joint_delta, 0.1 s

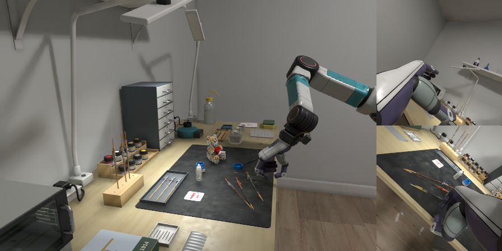R joints -35 136 40 110 75 -63 103, 616 -255 22, -3 10 -99, 81 -58 -8, 3, tips 18 32 104, 18 63 105, 7 37 87, -9 31 78, -18 32 70. L joints 65 17 -9 136 29 -76 85, 562 71 353, 50 -86 -11, -81 -41 -41, 93, tips 15 10 122, 21 -103 119, 4 -105 123, -13 -106 119, -28 -101 98. Torso joints 155. Camera 1250 389 440, -44 -86 -25, -89 46 -3

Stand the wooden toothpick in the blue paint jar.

R490516505481507506487501t500500500i500500500m500500500r500500500l501500500 L500500500500500500500500
